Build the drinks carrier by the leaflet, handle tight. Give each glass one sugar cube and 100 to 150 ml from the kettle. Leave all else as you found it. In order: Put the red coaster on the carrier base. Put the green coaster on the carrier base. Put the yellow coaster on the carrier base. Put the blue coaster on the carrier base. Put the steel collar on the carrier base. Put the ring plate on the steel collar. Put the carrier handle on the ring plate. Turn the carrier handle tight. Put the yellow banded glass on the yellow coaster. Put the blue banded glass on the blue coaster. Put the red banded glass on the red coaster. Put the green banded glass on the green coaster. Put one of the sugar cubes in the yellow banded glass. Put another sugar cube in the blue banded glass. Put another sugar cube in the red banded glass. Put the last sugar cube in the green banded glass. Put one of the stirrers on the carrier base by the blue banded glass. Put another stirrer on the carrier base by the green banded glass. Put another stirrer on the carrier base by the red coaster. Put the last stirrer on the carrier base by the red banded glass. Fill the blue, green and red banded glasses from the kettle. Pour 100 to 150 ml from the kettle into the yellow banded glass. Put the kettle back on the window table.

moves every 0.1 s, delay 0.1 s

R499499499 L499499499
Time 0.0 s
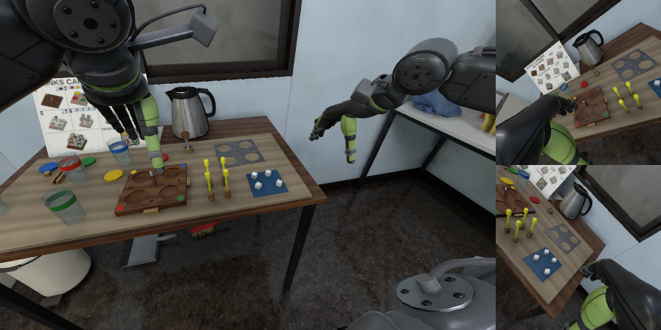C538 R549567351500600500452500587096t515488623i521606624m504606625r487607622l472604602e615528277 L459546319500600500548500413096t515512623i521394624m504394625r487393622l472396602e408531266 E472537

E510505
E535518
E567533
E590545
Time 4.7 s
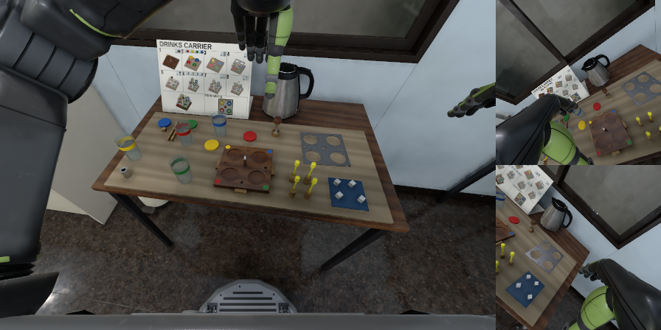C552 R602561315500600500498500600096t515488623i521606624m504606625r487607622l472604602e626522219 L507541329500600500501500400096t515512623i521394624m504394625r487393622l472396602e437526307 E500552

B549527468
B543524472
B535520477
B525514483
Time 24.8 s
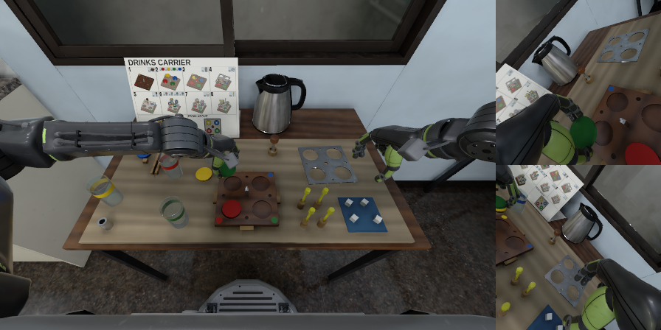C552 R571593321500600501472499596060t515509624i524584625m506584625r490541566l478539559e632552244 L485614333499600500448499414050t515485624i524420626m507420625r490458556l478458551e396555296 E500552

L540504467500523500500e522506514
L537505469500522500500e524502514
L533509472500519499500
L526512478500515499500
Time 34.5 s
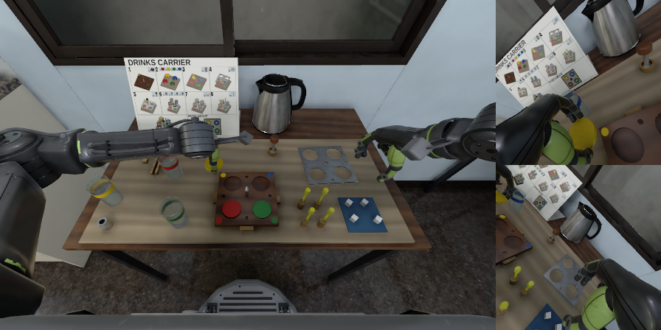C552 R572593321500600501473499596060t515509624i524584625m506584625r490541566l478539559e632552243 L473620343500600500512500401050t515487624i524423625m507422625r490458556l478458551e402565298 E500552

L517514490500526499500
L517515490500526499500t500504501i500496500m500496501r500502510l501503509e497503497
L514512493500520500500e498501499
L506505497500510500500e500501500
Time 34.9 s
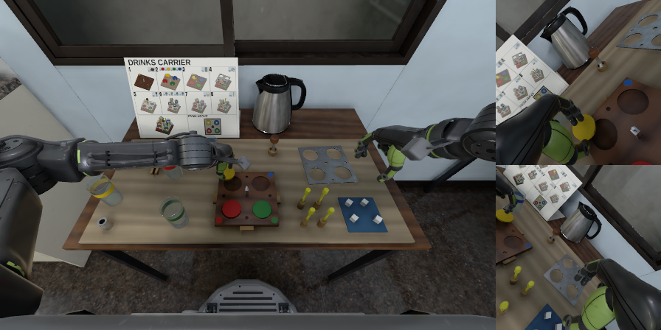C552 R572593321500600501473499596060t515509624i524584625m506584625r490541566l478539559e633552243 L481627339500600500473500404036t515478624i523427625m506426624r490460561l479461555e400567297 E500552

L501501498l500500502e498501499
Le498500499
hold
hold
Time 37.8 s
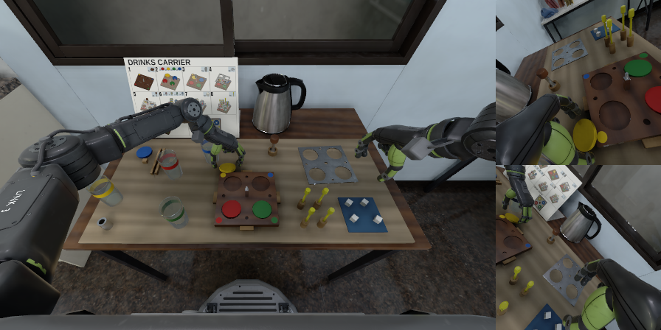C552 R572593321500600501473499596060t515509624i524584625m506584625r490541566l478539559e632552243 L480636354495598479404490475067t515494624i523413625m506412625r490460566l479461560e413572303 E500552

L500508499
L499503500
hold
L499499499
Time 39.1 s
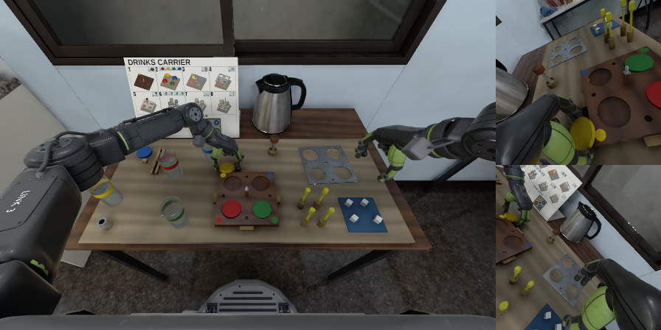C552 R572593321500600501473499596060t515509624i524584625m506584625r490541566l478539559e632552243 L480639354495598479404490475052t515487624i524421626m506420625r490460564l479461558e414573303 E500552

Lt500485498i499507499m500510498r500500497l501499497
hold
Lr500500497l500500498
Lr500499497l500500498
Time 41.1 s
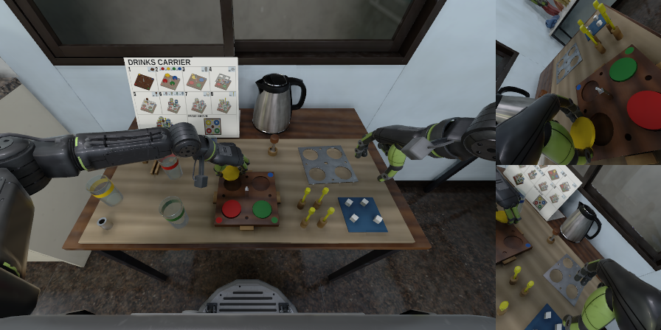C552 R572593321500600501473499596060t515509624i524584625m506584625r490541566l478539559e632552243 L485631341494598519404499473051t515487624i523422625m507421625r490457556l478458551e398566295 E500552

L503505487
L501505493
L500504497
hold
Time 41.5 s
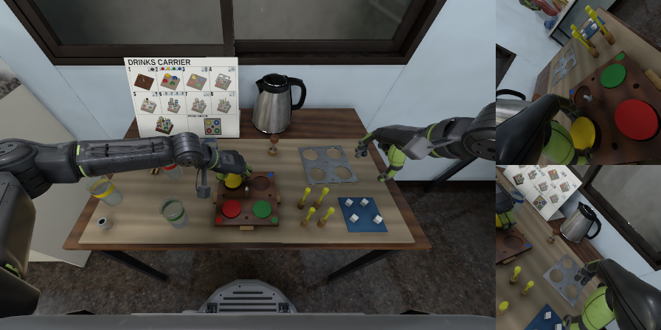C552 R572593321500600501473499596060t515509624i524584625m506584625r490541566l478539559e632552243 L487633337494598519404499473051t515487624i523422625m507421625r490457556l478458551e398568295 E500552

hold
hold
L499500499
L498502500
L498504500
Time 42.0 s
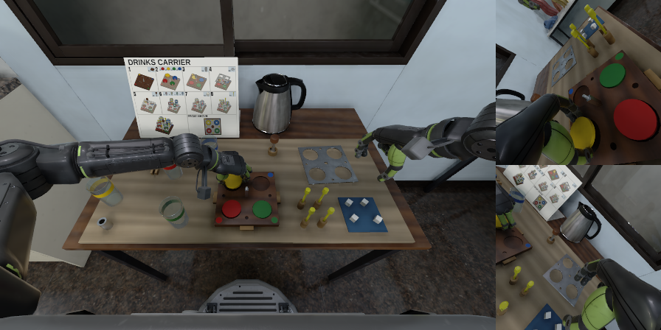C552 R572593321500600501473499596060t515509624i524584625m506584625r490541566l478539559e632552243 L487634336494598519404499473051t515487624i523422625m507421625r490457556l478458551e398568295 E500552

L498505499
L498504499
Lt500488499i500505500m500507499
L498502499t500496500i500501500m500502500
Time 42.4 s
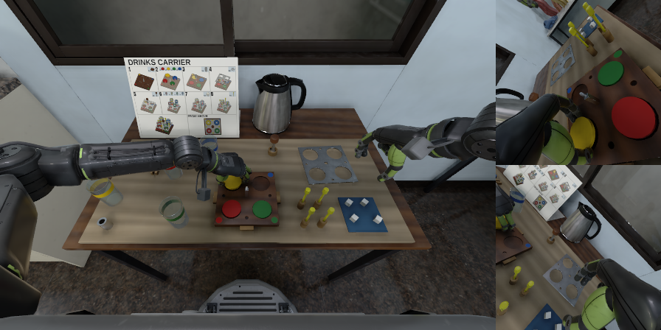C552 R572593321500600501473499596060t515509624i524584625m506584625r490541566l478539559e632552243 L487636337494598519404500473051t515487624i523422625m506421625r490457556l478458551e398569295 E500552

Lt500501500i500499500m500499500
Lt500503500i500496500m500497500
Lt500504500i500495500m500496500
hold
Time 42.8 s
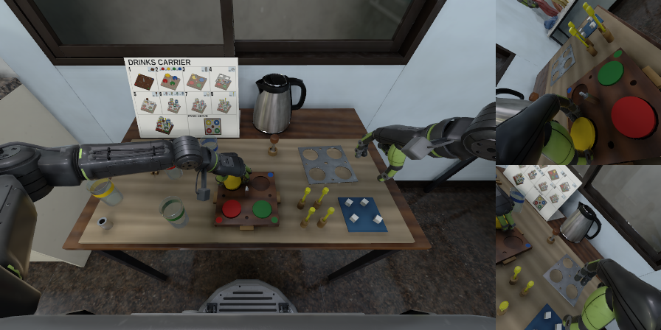C552 R572593321500600501473499596060t515509624i524584625m506584625r490541566l478539559e632552243 L487636337495598519404500473055t515490624i523421625m507419625r490457556l478458551e397569294 E500552

Lt500501500m500498500
Li500494501
hold
Li501493501
L500502500i501493500
Li501493500
Li501493500
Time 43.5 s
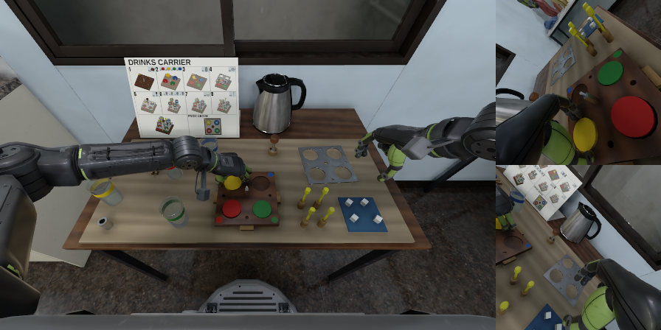C552 R572593321500600501473499596060t515509624i524584625m506584625r490541566l478539559e633552243 L487636337495598519404500473059t515492624i523419625m507416625r490457556l478458551e397569295 E500552

L499501499
L499498499
L499493499
L500483499m500499500
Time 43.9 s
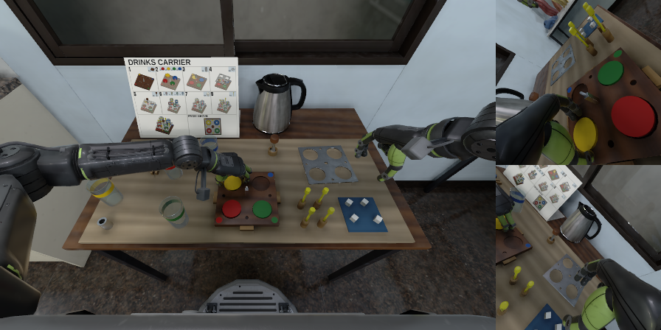C552 R572593321500600501473499596060t515509624i524584625m506584625r490541566l478539559e633552243 L486635337494598519404500473062t515492624i524413626m507416625r490457556l478458551e397569294 E500552

L500474499i500502500r500502503l501502503
L499467499t500499500i500503500r500502506l501502505
L497462500t500503500i500499500m500496500r500501504l500501504e496478501
L491464503500498500500r500500502l500501502
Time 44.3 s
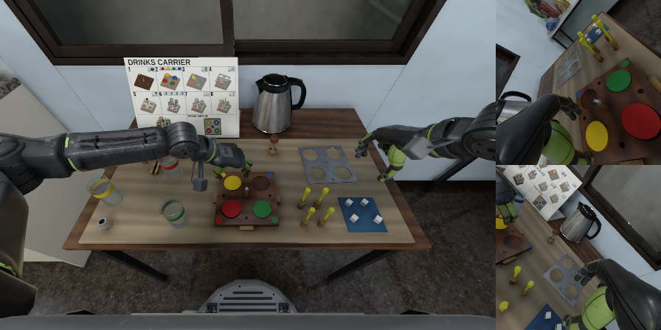C552 R572593321500600501473499596060t515509624i524584625m506584625r490541566l478539559e632552243 L486623337494598519404499473062t515491624i524414625m507416625r490459560l479460555e396564295 E500552

L484470506499496499500r500500502l500500502
L474478510498493499500
L465486515498491499500r500500502l500500502
L457493518498490498500r500500502l500500502
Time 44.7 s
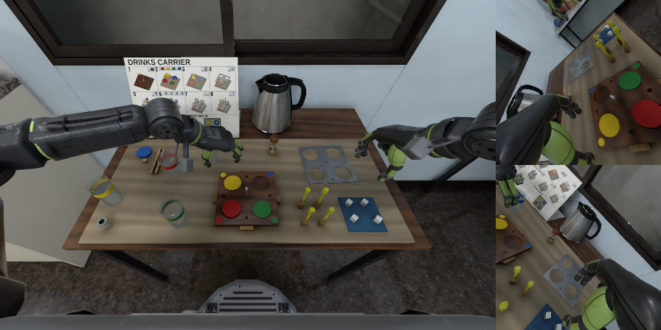C552 R572593321500600501473499596060t515509624i524584625m506584625r490541566l478539559e632552243 L478612340494598517406500466067t515494624i524412625m507412625r490459563l478461557e391557292 E500552

L452497520498488498500
L451500521498487498500r500500502l501500502e483498481
L450500522498487498500e486496484
L450500522497488498500
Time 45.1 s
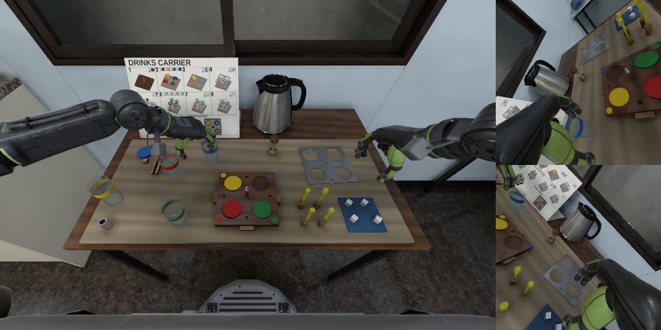C552 R572593321500600501473499596060t515509624i524584625m506584625r490541566l478539559e633552243 L457612349494599512414501449068t515495624i524412625m507412625r490459565l479461559e383557283 E500552

L451500521497488498500
L451498522498487498500r500501501
L450500521498487498500
L450500521498488498500
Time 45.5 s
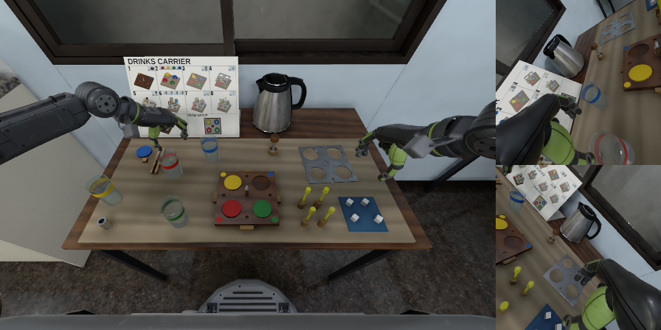C552 R572592321500600501473499596060t515509624i524584625m506584625r490541566l478539559e633552243 L435611359496600507425502433068t515495624i524412625m507412625r490460566l479461560e379556277 E500552

L450500521498488498500e499500498
L451500521498487498500e501498501
L453501521498487499500
L458505518498489499500
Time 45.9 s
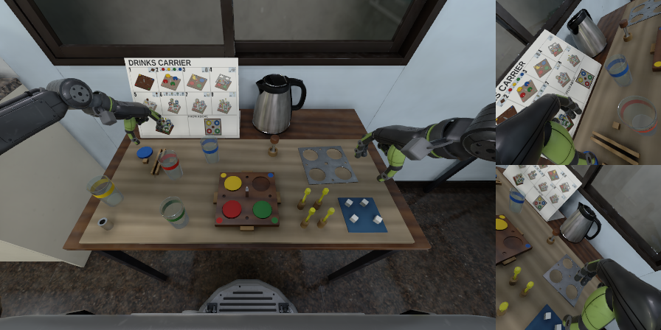C552 R572593321500600501473499596060t515509624i524584625m506584625r490541566l478539559e633552243 L414613368498600503440501420068t515495624i524412625m507412625r490460566l479461560e378557276 E500552

L464509515499491499500
L474516511499493499500
L483521507499495500500
L491526504
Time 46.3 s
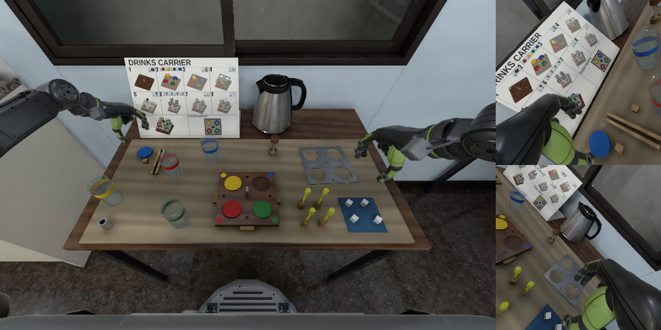C552 R572593321500600501473499596060t515509624i524584625m506584625r490541566l478539559e633552243 L400618374500600500450500413068t515495624i524412625m507412625r490460566l479461560e381560280 E500552

L497529501
L500526499
L500520499
L500514499
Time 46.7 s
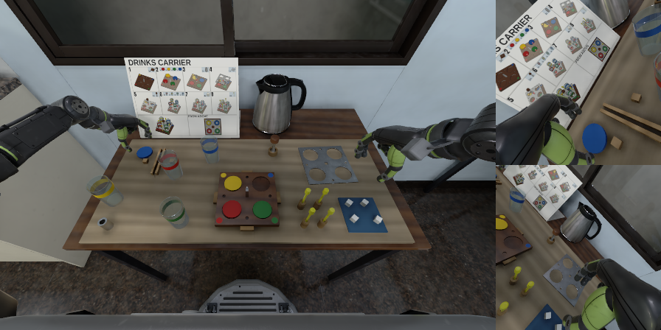C552 R572593321500600501473499596060t515509624i524584625m506584625r490541566l478539559e633552243 L398630375500600500451500413068t515495624i524412625m507412625r490460566l479461560e384566282 E500552

L500508499
L500504499
hold
hold
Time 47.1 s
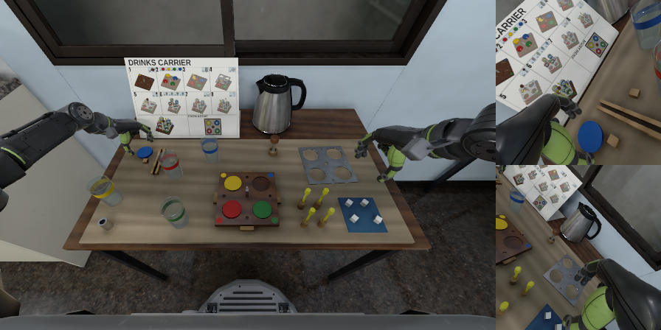C552 R572593321500600501473499596060t515509624i524584625m506584625r490541566l478539559e633552243 L398634375500600500451500413068t515495624i524412625m507412625r490460566l479461560e385568282 E500552

hold
L500498499
hold
L501498499e500496502
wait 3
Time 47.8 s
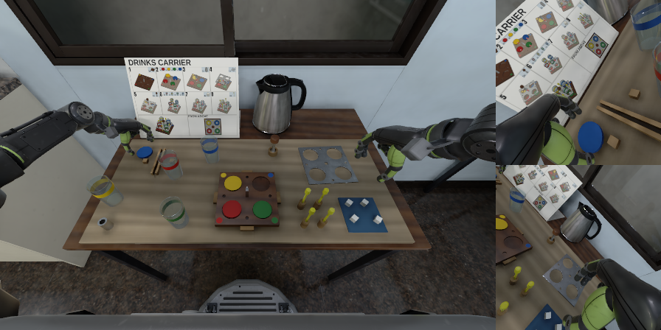C552 R572593321500600501473499596060t515509624i524584625m506584625r490541566l478539559e633552243 L398634375500600500451500413068t515495624i524412625m507412625r490460566l479461560e385567282 E500552

L500501499
L500505498
L500510498
L499513498
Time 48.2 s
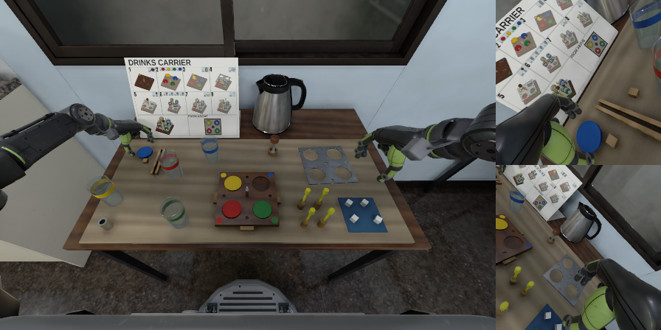C552 R572593321500600501473499596060t515509624i524584625m506584625r490541566l478539559e633552243 L398636375500600500451500413068t515495624i524412625m507412625r490460566l479461560e385568282 E500552

L499512498
L500510499
L500506500
L500503499
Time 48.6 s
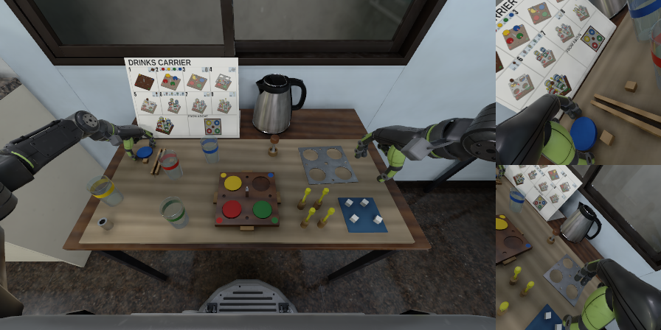C552 R572593321500600501473499596060t515509624i524584625m506584625r490541566l478539559e633552243 L398641375500600500451500413068t515495624i524412625m507412625r490460566l479461560e386571283 E500552

hold
hold
L500500499
Lt500489500i500512500m500511500
Lt501496500i499502500m500502500r500500499
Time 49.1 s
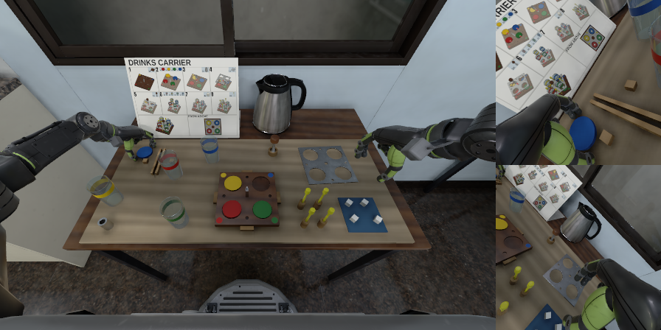C552 R572593321500600501473499596060t515509624i524584625m506584625r490541566l478539559e633552243 L398641375500600500451500413067t515494624i524412626m506412625r490460566l479461560e386571283 E500552

Lt501492500i499503500m500504500r500500497l500500498
Lt501491499i499503499m500505499l500500497
Lr500500497
Lt500491499i500505500m500506499r500500497l501500497
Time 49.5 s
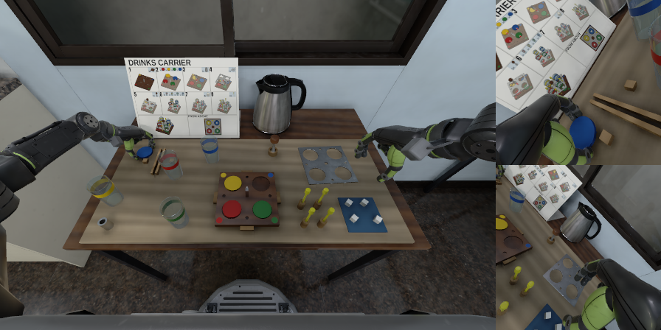C552 R572593321500600501473499596060t515509624i524584625m506584625r490541566l478539559e633552243 L398641375500600500451500413052t515486624i523419625m506418625r491460564l479461557e386571283 E500552

Lt500491499i500505500r500500497
Lr500500497l501499498
Lm500505500r500500497l500500498
L500499499l500500498
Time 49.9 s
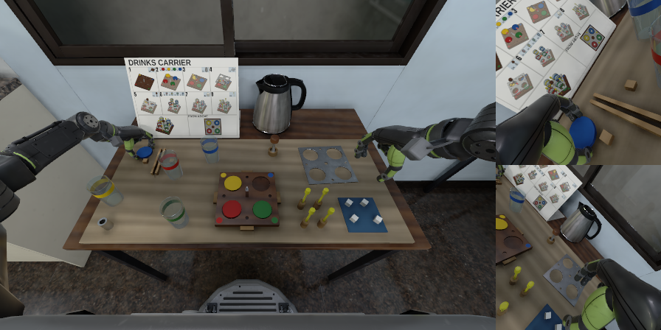C552 R572593321500600501473499596060t515509624i524584625m506584625r490541566l478539559e633552243 L398641375500600500451500413051t515486624i523420625m506419625r491460560l479460555e386571283 E500552

L500497499r499499497l500500498
L500494499
L500491499
L500490499t500491499m500505499r500499499l500499499
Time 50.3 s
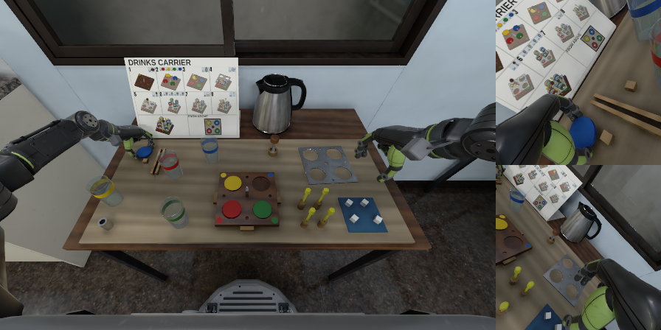C552 R572593321500600501473499596060t515509624i524584625m506584625r490541566l478539559e633552243 L398640374500600500451500413051t515486624i523420625m506419626r490460557l479460552e386571283 E500552

L500492500
L501494500
Lr500498499l500499499
hold
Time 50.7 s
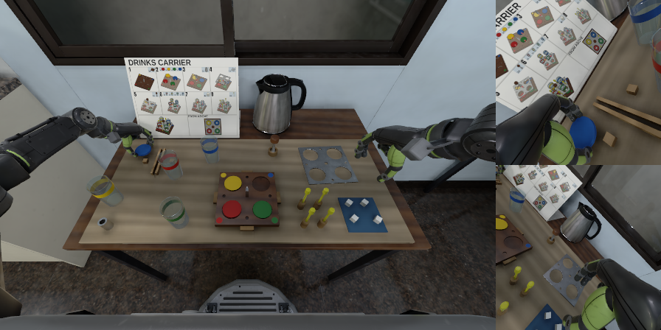C552 R572593321500600501473499596060t515509624i524584625m506584625r490541566l478539559e633552243 L398638375500600500451500413051t515486624i523420625m506419625r490459557l478459552e385569282 E500552

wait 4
L500500499
hold
L500499499
hold
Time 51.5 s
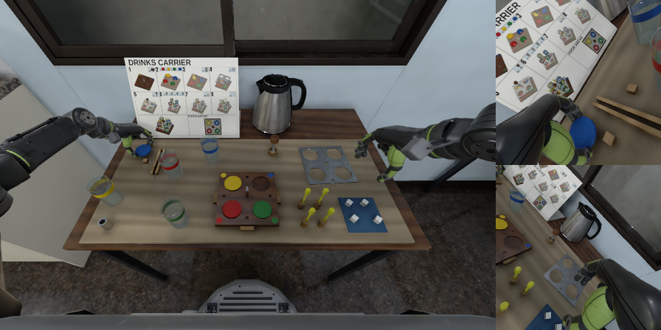C552 R572593321500600501473499596060t515509624i524584625m506584625r490541566l478539559e633552243 L398638374500600500451500413051t515486624i523420625m506419625r490457556l478458551e385569282 E500552

L500498499
L500495499
L500491499
L500485499
L500479499
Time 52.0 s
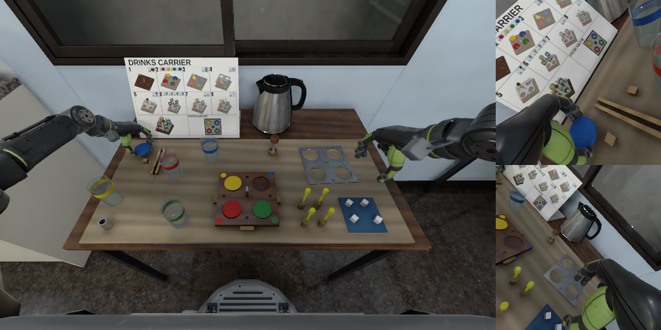C552 R572593321500600501473499596060t515509624i524584625m506584625r490541566l478539559e633552243 L398636374500600500451500413051t515486624i523420625m506419625r490457556l478458551e385569282 E500552

L500472499
L500467499e494482496
L500464499
L501464498500500499500
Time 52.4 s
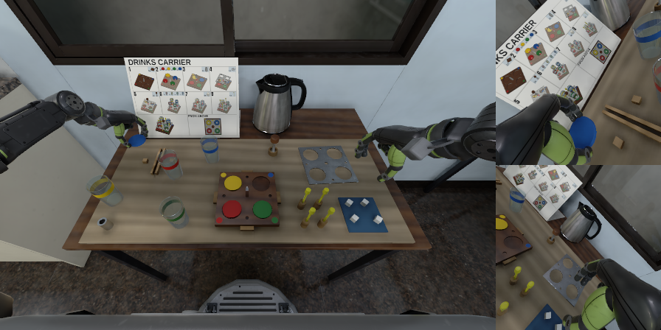C552 R572593321500600501473499596060t515509624i524584625m506584625r490541566l478539559e633552243 L398623375499600500451500413051t515486624i523420625m506419625r490457556l478458551e382563280 E500552

L503465498
L507468497
L515475494
L523483491
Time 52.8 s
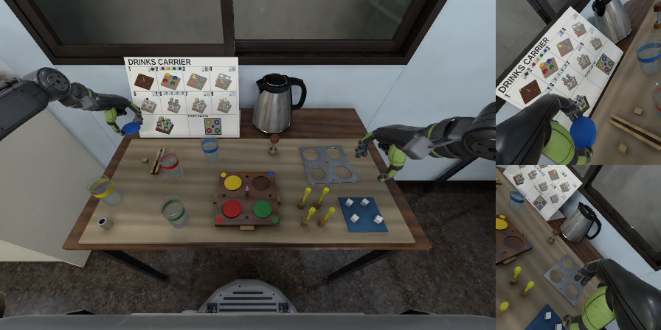C552 R572593321500600501473499596060t515509624i524584625m506584625r490541566l478539559e633552243 L400609374500600500451501413051t515486624i523420625m506419625r490457556l478458551e380557279 E500552

L534492488t501491500
L543498485
L548502482e499494500
L550504481
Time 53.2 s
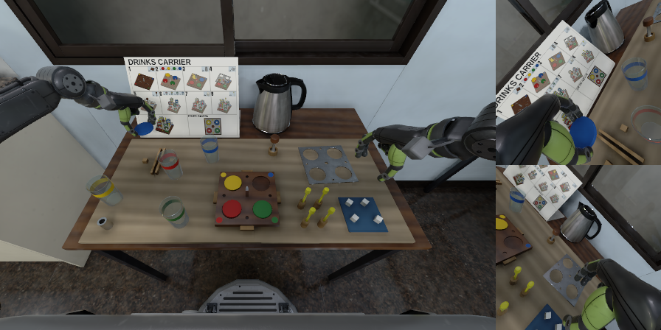C552 R572593321500600501473499596060t515509624i524584625m506584625r490541566l478539559e633552243 L416606368500600500451500413051t515486625i523420625m506420625r490457556l478458551e379555277 E500552

L551505482
L552506482
L551505481
L551505481
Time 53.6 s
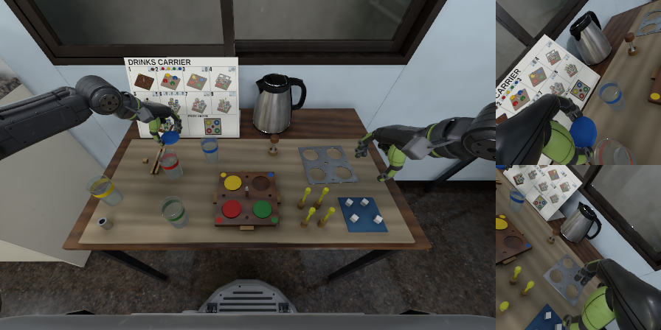C552 R572593321500600501473499596060t515509624i524584625m506584625r490541566l478539559e633552243 L439609361500600501451501413051t516486625i523420625m506420625r490457556l478458551e380554279 E500552

L551505481499500500500e515500518
L550506482e517499520
L550506482
L551505481
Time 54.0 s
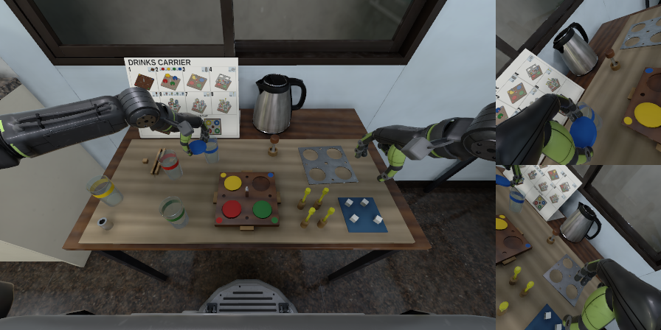C552 R572593321500600501473499596060t515509624i524584625m506584625r490541566l478539559e633551243 L461612353500600500451500413051t516486625i523420625m506420625r490457556l478458551e386553286 E500552

L551503481
L550506482
L550506482
L550506482e536504522
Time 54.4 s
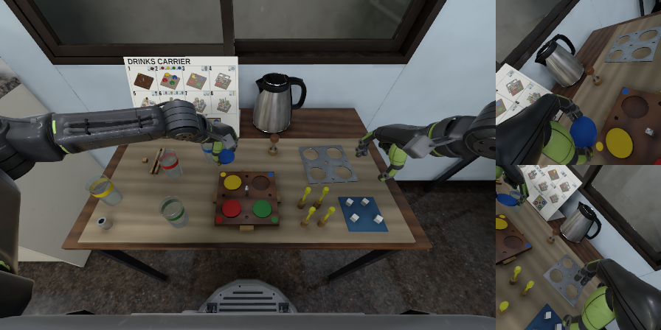C552 R572592321500600501473499596060t515509624i524584625m506584625r490541566l478539559e632552243 L484614345500600500451500413051t516486625i523420625m506420625r490457556l478458551e397556296 E500552

L547506483
L541508484501500500500
L532514487
L523517491
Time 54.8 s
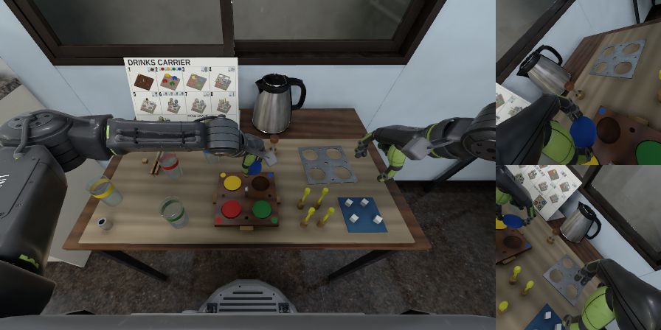C552 R572593321500600501473499596060t515509624i524584625m506584625r490541566l478539559e632552243 L504618339500600500451500413051t516486625i523420625m506420625r490457556l478458551e413560305 E500552

L513521494
L505522497
L501521499
L500517499e503509499
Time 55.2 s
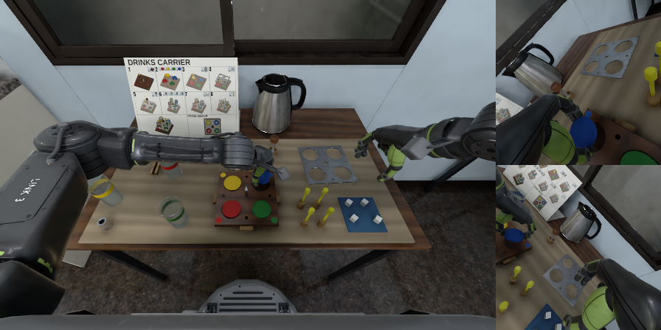C552 R572593321500600501473499596060t515509624i524584625m506584625r490541566l478539559e632552243 L509628337500600500451500413051t516486625i523420625m506420625r490457556l478458551e420567307 E500552

L499512499e503504500
L499507499
hold
hold
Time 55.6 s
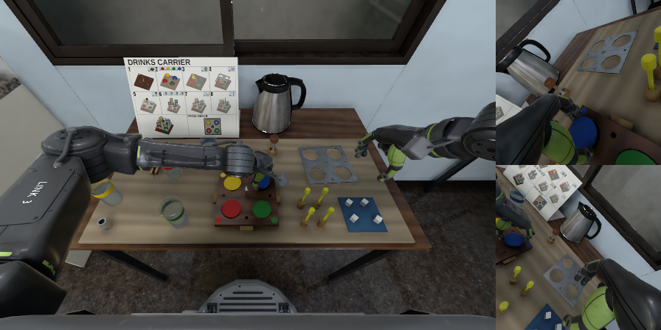C552 R572593321500600501473499596060t515509624i524584625m506584625r490541566l478539559e632552243 L509633337500600500451500413051t516486625i523420625m506420625r490457556l478458551e421569306 E500552

hold
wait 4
L498500499
L498502499
L499505499
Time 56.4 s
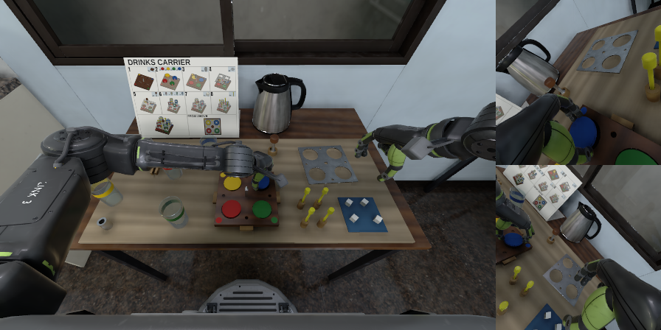C552 R572593321500600501473499596060t515509624i524584625m506584625r490541566l478539559e632552243 L509633337500600500451500413051t516486625i523420625m506420625r490457556l478458551e421570306 E500552

L500505500
L500504500
L499502499t500493499i500503500m500504499
Lt500498500i500501500m500501500
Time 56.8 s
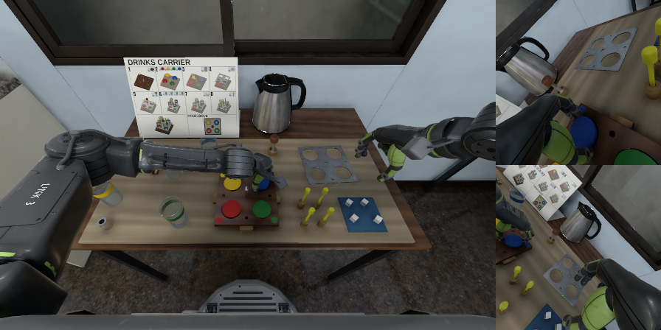C552 R572593321500600501473499596060t515509624i524584625m506584625r490541566l478539559e632552243 L509636337500600500451500413051t516486625i523420625m506420625r490457556l478458551e421571306 E500552

Lt500501500i500499500m500499500
Lt500503500i500497500m500497500
Lt500504500i500496500m500496500
Lt500503500
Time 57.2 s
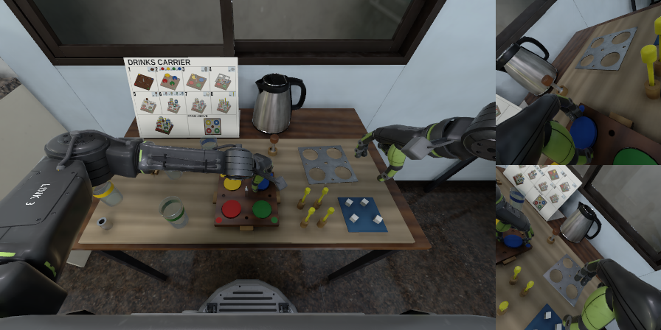C552 R572593321500600501473499596060t515509624i524584625m506584625r490541566l478539559e632552243 L509636337500600500451500413055t515488625i524418625m507417625r490457556l478458551e421571306 E500552

Li500499500m500499500r500502503l500501501
Lr500502506l501502505
Lr500502506l500501504
Lr500500503l500501503
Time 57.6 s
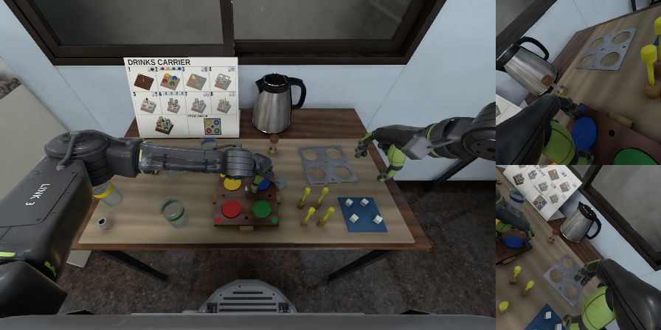C552 R572593321500600501473499596060t515509624i524584625m506584625r490541566l478539559e632552243 L509636337500600500451500413060t515490625i524416625m507415625r490459560l479460554e421571306 E500552

Lr500500502l501502503
Lr500500502
Lr500501503l501501502
Lr500500502l500500501
L499495499r500500502
L499489499l500499501
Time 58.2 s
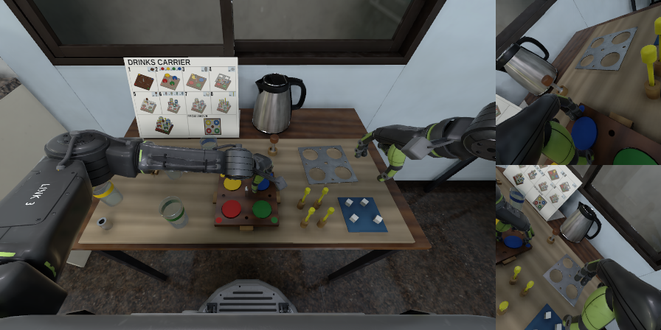C552 R572593321500600501473499596060t515509624i524584625m506584625r490541566l478539559e632552243 L509636337500600500451500413060t515490625i524416625m507415625r491460565l479462558e421571306 E500552

L499481499
L499474500l500499501
L500466499
L499460499l500500501e500474504
